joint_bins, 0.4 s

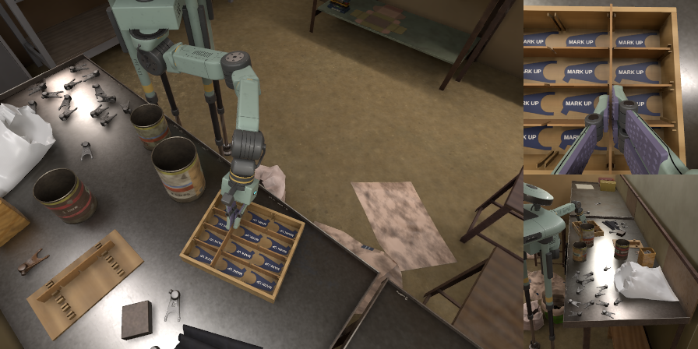R joints -64 100 86 64 72 76 26, 861 290 61, 38 -18 -91, -43 -90 0, 2. Torso joints 609. Base. Camera 1240 362 840, -57 1 -82, 3 100 -1

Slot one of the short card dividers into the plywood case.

127 124 132 132 132 123 127 0 128 128 128 128
